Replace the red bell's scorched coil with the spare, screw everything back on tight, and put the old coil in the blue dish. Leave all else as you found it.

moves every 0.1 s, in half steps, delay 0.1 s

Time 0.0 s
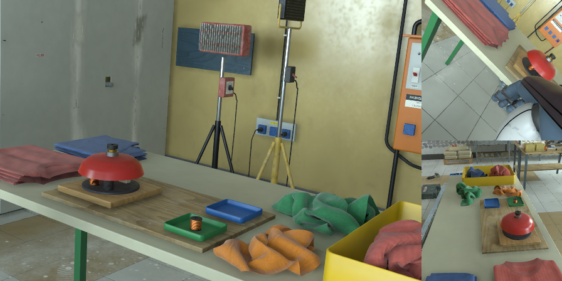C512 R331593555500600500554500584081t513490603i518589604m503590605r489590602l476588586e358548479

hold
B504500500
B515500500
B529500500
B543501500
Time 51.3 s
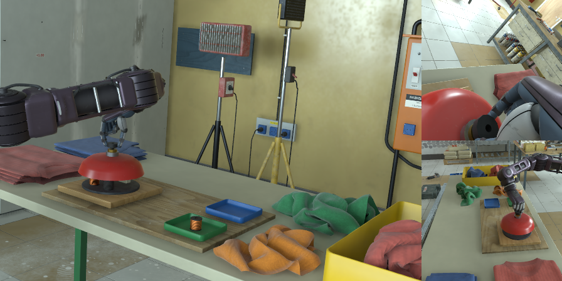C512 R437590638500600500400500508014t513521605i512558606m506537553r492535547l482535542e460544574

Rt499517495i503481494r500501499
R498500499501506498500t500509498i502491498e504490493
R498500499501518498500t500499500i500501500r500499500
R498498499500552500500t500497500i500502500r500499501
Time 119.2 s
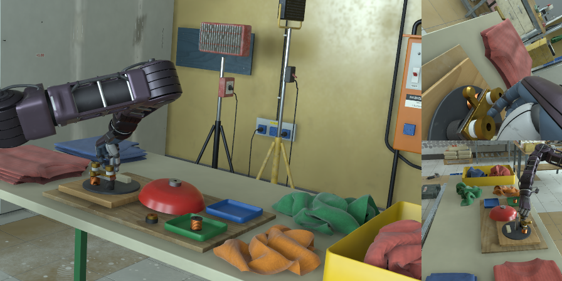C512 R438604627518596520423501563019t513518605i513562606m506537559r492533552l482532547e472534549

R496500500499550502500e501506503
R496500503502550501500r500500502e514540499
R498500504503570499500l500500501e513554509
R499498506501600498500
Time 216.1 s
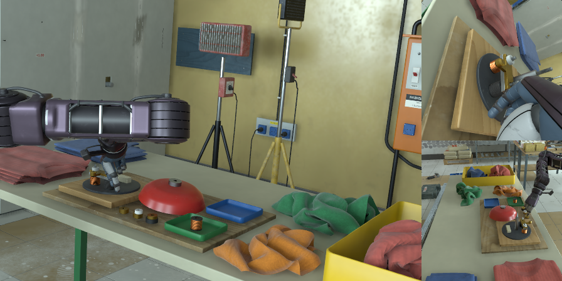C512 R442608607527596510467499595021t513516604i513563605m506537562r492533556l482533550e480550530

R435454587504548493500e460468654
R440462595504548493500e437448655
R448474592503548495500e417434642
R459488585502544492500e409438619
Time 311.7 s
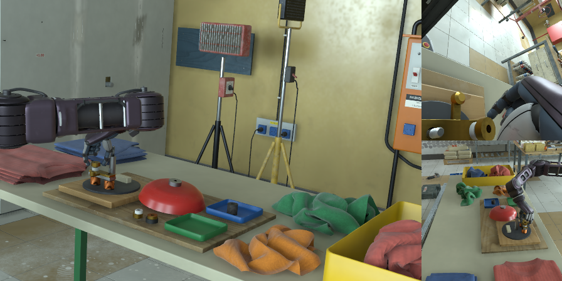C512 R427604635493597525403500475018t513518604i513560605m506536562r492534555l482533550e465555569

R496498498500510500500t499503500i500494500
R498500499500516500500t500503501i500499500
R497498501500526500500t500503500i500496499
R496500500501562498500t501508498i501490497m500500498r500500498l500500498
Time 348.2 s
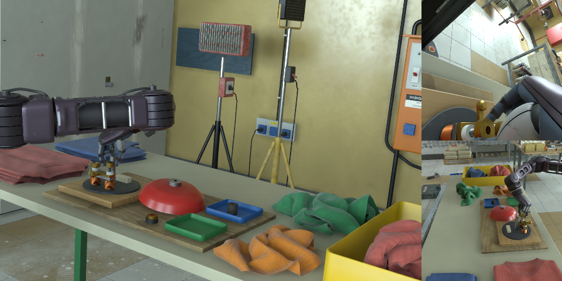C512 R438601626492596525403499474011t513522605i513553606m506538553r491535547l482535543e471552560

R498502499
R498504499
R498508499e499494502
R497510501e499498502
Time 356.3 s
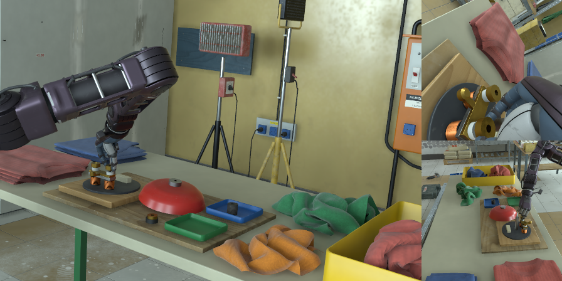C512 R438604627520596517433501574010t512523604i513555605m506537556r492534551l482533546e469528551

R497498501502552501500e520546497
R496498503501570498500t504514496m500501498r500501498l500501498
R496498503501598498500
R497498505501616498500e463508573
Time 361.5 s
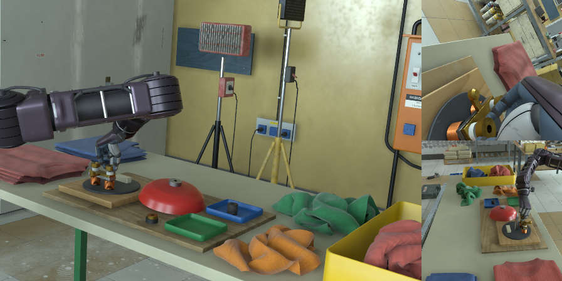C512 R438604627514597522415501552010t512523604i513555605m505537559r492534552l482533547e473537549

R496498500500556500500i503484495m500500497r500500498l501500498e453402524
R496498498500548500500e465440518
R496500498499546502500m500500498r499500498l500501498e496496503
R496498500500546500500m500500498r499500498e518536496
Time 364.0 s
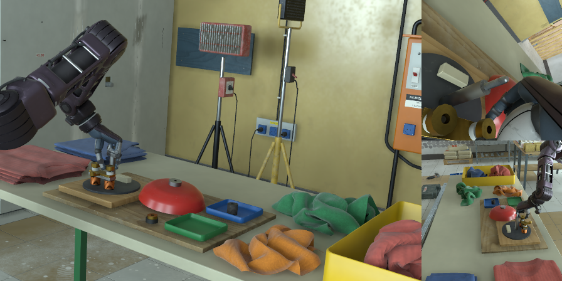C512 R438604627516597479579500561015t512520604i513558606m505538552r492536547l482535543e444519576

R496500495501390503500t500498500e610542423
R497500494500390500500i500501499m500499503r500499502l500499502e611562412
R499500493500392500500i499501499m500499506r500499505l500499503e593558412
R502498496500394500500i499501500m500499507r500499505e570542417
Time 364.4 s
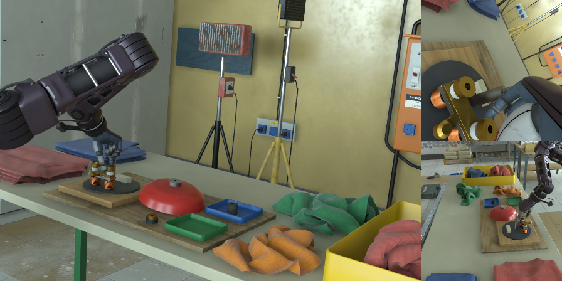C512 R437604627526597496513501599019t512517604i514560605m505537554r492535548l482534544e465529559

R499500497502408501500i499501500m500500505l501499504
R499502497502424501500m500500504
R499500497499432502500m500500503r500500502l500499503
R503498499500440500500e492474493
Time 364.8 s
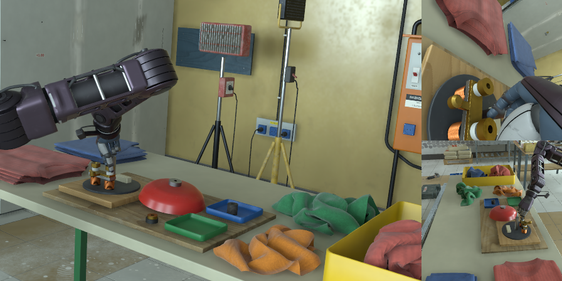C512 R437604626524597511457500591019t512517604i513561605m505536560r492534552l482533548e470530551

R504496502503448499500r500500502e514520487
R502500501501450498500
R501500498500450500500r500500501l501500501
R499500497500444500500
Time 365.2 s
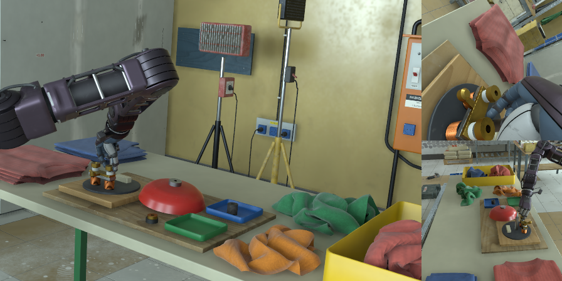C512 R438604627518597519426500567019t512517604i513561605m505536562r492534554l482533549e472533549

R499500497500424500500
R501500498500404500500
R500500500500394500500e482550554
R500500500500400500500
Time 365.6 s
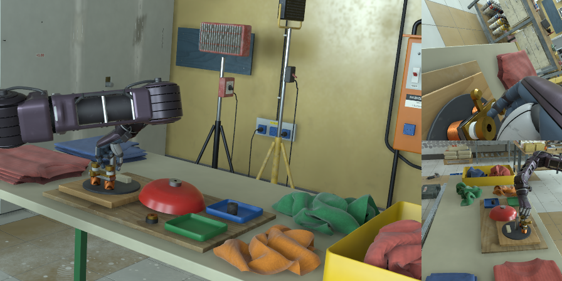C512 R438604626503597525401500512019t512517604i513561605m505536562r492534555l482533550e474551554

R497498501500436500500
R496498498500474500500
hold
hold
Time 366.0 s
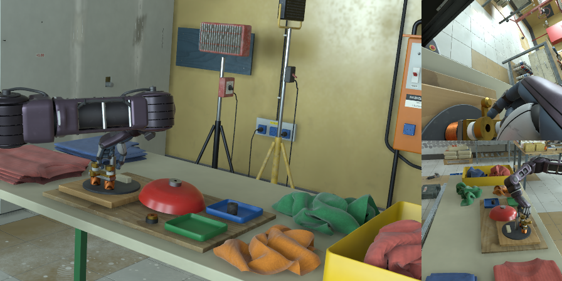C512 R438604626492597525403499474019t512517604i513561605m505536562r492534555l482533550e471553560

R497500501499502497500t500505500i499496500
R497500501499506497500
R498500499501510498500i500496500
R498498499501520498500t500504500i500495500
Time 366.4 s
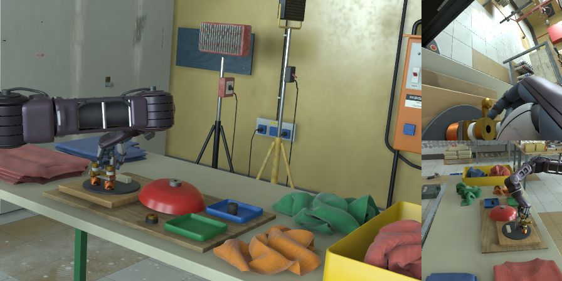C512 R438604627494597525403500476015t512520604i512559605m505536562r492534555l482533550e471553560

R496500500501558498500t500499500i500495500e519480460
R494500499501596498500t501500500i500499500
R494498499502600501500t501506498i501493498m500500499l500500499e518446441
R496498500502588501500t501513497i502488496m500500498r500500497l500500498
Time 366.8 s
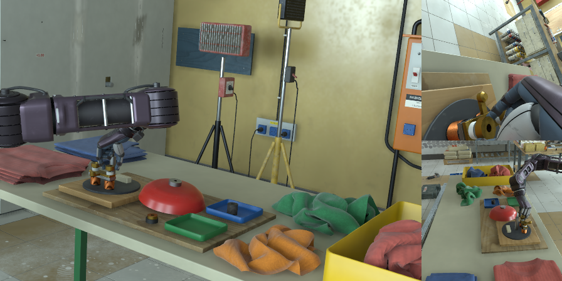C512 R438604627505597525401502514013t512521605i512557606m505536562r492534555l482533550e474549552

R496498503502578501500t501515496i502485495m500500497
R495498502502570501500t501513497m500500497l501500498
R496498500502560501500m500500497r500500498l501500498e470428513
R496498500499554502500m500500497r500500498e486472509
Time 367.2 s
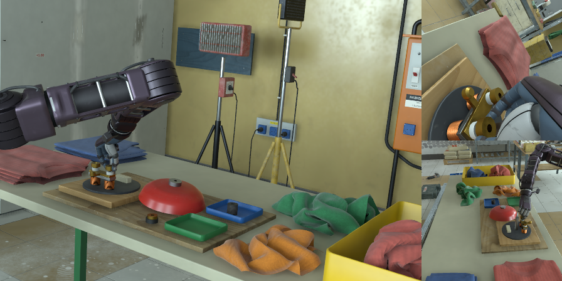C512 R438604627518596520425501566010t512524604i513555605m505536559r492534552l482533548e472534549

R496498503499552502500t502513496r500500498l500500498e509522500
R496498503500558500500t503513496m500500497r500500498l500500498e517550502
R498498504501584498500
R497498505501610498500m500500498r500500498l500500498
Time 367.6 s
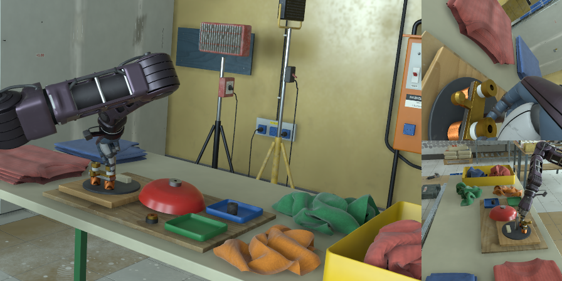C512 R438604626523597511455501589009t511524604i512555605m505536556r492534550l483533546e472534550

R497498505503624499500e459504580
R497498505503626499500m500501499r500501498l500501499e423456597
R500498504501626498500e389418601
R501498503501622498500e372414590
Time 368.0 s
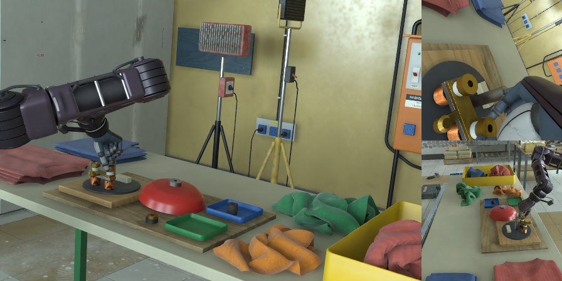C512 R438604627524597491535501594009t512524604i512555605m505537554r492534548l482533544e464534565

R501496503501592498500e397442560
R502496501501564498500e430472537
R500496500500546500500e455488524
R500496500500542500500e462492520
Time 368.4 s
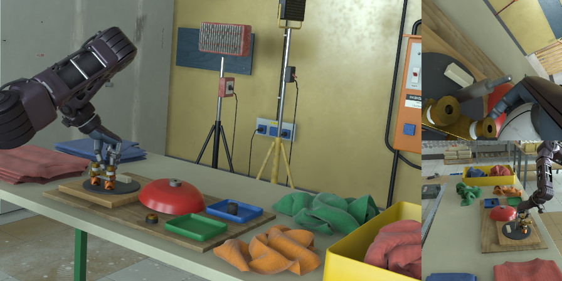C512 R438604627513597478588499548010t512524604i513555605m505537553r492535548l482534544e441522580

R500498500500542500500e466498520
R498498499500538500500e470500518
R498498499500524500500
hold
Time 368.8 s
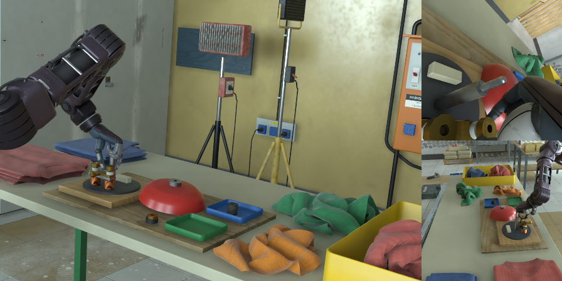C512 R438604627506597475598500522010t512524604i513555605m505537553r492535548l482534544e436522583

hold
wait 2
R496496498t503513496i502487496m500501499r499501499l500501499
hold
hold
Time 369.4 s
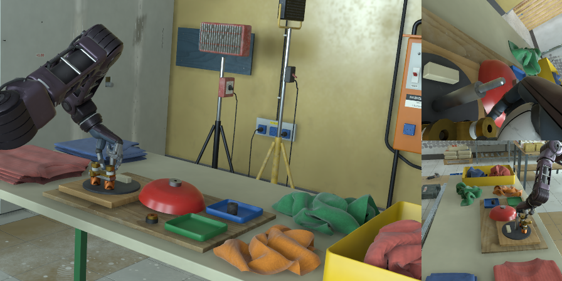C512 R438604627505597475598500521010t512524604i513555605m505537553r492535547l482534544e436522583

R498496499500494500500t502510497i502490497
R496496498500482500500t500503499i500496499
R496496498501442498500t500499500i500501500
R495496497500402500500t499497500i500503500e554484454
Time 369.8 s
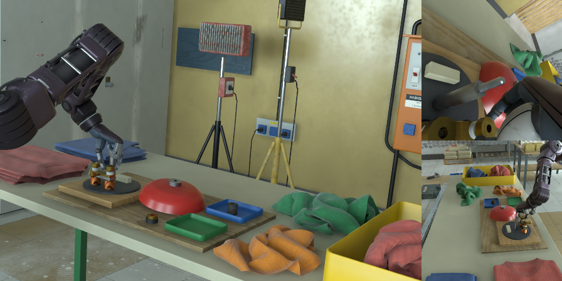C512 R438604627508597475595500530012t514523604i512556605m505538553r491536547l482535543e438520581

R494496494500380500500t499497500i500503500e590502435
R495500493499376502500i500502500e615530421
R496502495499374502500t500498500i500501500m500499502r500500501l500500501e627562407
R498500495500374500500t500498500i500501500m500499505r500499503l500499503e613566400
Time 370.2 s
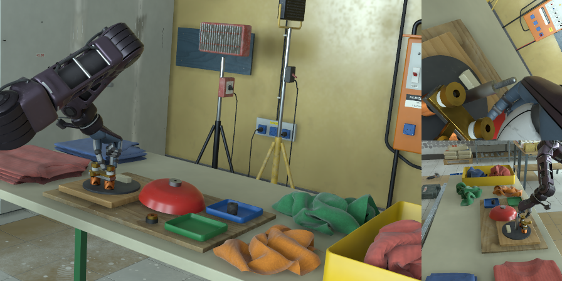C512 R437604627524597489540501592016t513520604i512559605m505538553r491536547l482535543e459525565

R501500494500382500500e583552406
R499500493500388500500i500501500m500500505r500499506l501499504
R499500497502408501500m500500505l500500503e513484459
R498500499502434501500
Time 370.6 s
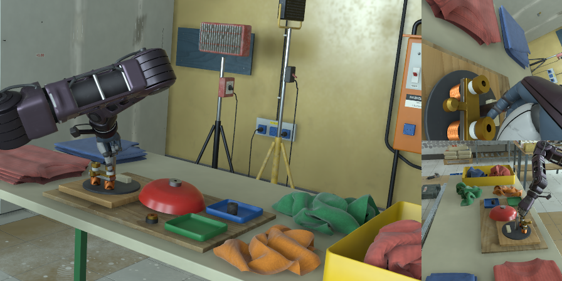C512 R438604626525596510460501592018t513518604i512560605m505537558r491534552l482533547e469529551

R500498500500450500500m500499503r500500502l500500501e490476497
R502498501500456500500m500500501l501500501e513518489
R502500501500454500500m500500501r500500501
R502502496500448500500r500500501
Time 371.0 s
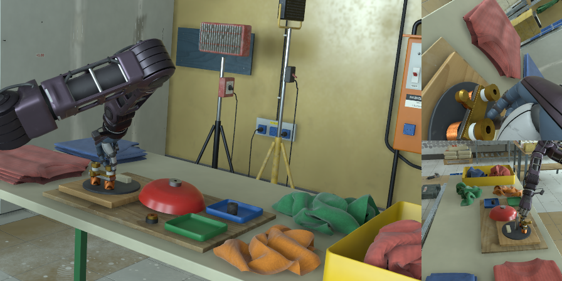C512 R438604627519596518430501571018t513518604i512561605m505536562r491534554l482534549e471531549

R502500496498432499500l500500501
R501498498500418500500
R500500500499406502500
R500500500500392500500l500499501e480548558
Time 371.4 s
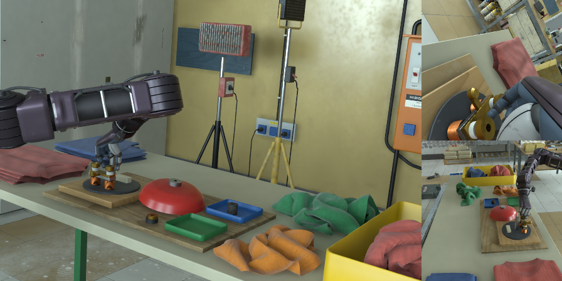C512 R438604626510597524407501536018t513518604i512561605m505537562r491534555l482534549e475545549

R500500500500402500500
R498498499500442500500
hold
R497498496501498498500
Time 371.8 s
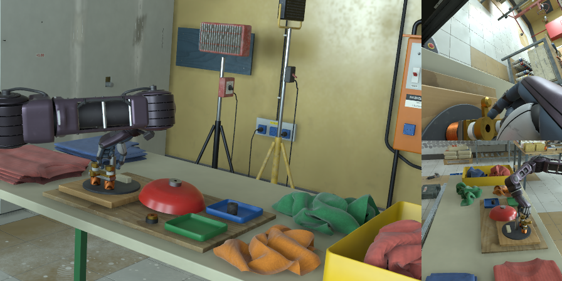C512 R438604627493597525403500475018t513518604i513561605m505537562r491534555l482533550e471552560

hold
hold
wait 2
R499500502
R499502502
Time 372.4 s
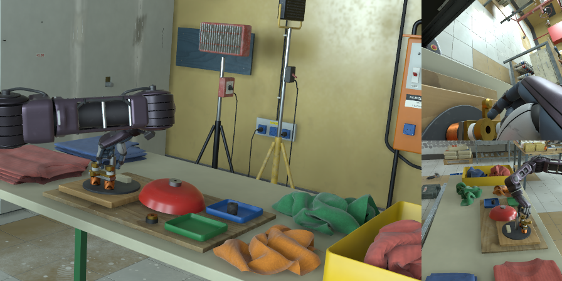C512 R438604626494597525403500475018t513518604i513561605m505537562r491534555l482533550e471552559

hold
hold
hold
R496498498500502500500t500504500i500496500
R496498498500504500500
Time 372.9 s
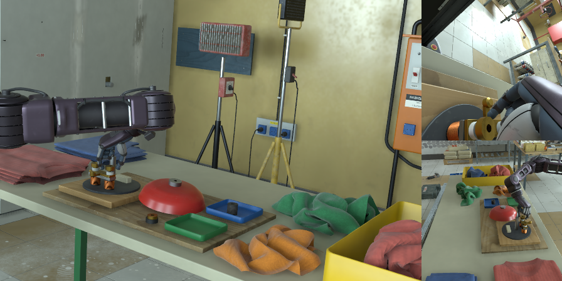C512 R438604627494597525403500475018t513518604i513561605m506537562r491534555l482533550e471553560

R497498501500508500500i500496500
R497498501500520500500t500503500i500496500
R496500500500558500500i500496500e519482460
R494500499501594498500t500498500i500499500
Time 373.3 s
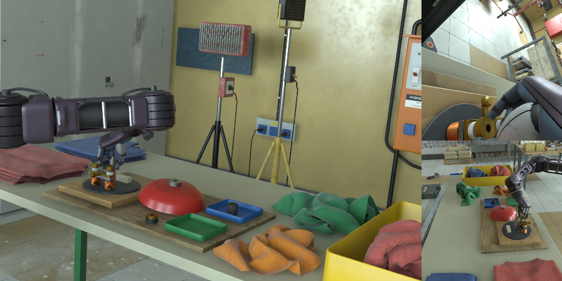C512 R438604627497597525401500487012t513522604i513557605m506537562r491534555l482533550e473551556

R494498499500602500500t501504499i501494498l501500499e517446443
R493498501502590501500t502510498i502489497m500500497r500500497l501500498
R495498504502580501500t502515496i502485495
R495498502502570501500i502486496l501500498
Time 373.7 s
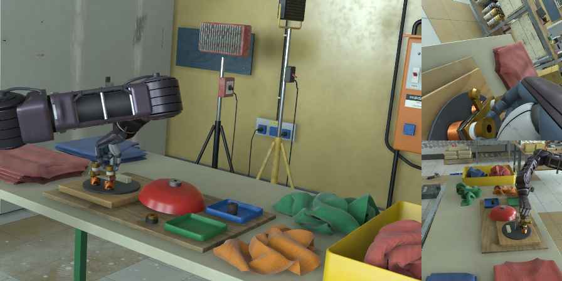C512 R438604627513597523411501546012t513522604i513556605m506537562r491534555l482533550e474542549

R496498500500560500500m500500497r500500498l501500498e469424515
R494498499499552502500t502514496r500500498e486470509
R496498500499552502500m500500497r500500498l500500498e506516501
R497498501500558500500m500500497r500500498l500500498e518548501
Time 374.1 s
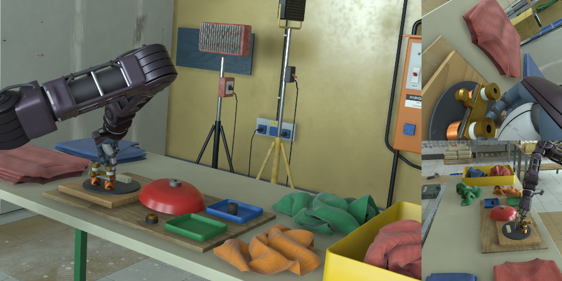C512 R438604627521597515439501579010t511523604i513555605m506537558r492534552l483533547e470529550

R496498503501582498500
R497498505501610498500t504513497m500500498r500500498l500501498
R497498505503624499500e456504581
R497498505500626500500t504513497i501486496m500501498r500501498e424458595
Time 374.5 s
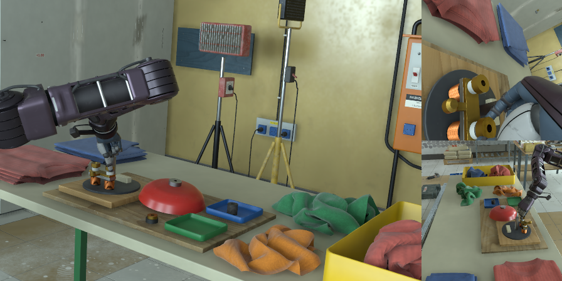C512 R438604627526597502491501600010t511524604i513555605m506537555r492534550l482533545e470536555

R498500504500626500500e389424601
R501498503499630497500e372424594
R502498501499630497500e370448580
R502498501499618497500t504514496i502487496r500501499l500501499e393478563
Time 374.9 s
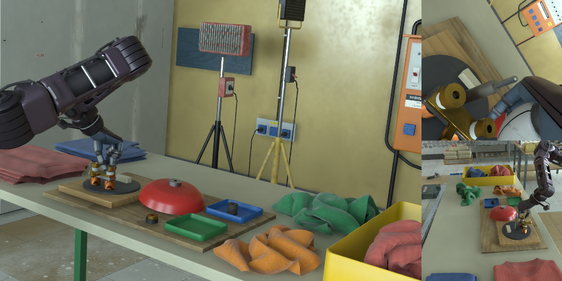C512 R438604627515597480579500561011t512523604i513555605m506538553r492535548l482534544e444523578

R499498502498576499500
R497498501500530500500
hold
hold
